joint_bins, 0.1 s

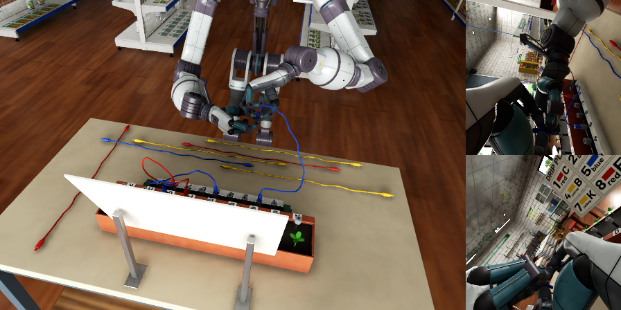R joints 35 11 -22 89 93 -48 25, 700 106 232, -25 97 1, 97 25 -1, 4, tips 24 41 133, 27 74 134, 9 56 79. L joints 43 40 -36 118 40 -50 -36, 712 97 245, 75 4 -66, -22 95 -20, 1, tips 24 -40 132, 28 -66 135, 9 -56 80. Torso joints 553. Base. Camera 1590 176 861, -74 -13 -66, -20 98 4

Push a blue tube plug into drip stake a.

128 128 128 128 128 128 128 31 128 128 128 128 128 128 128 128 129 128 128 128 128 128 128 128 1 128 128 128 128 128 128 128 128 128 128 128 128 128
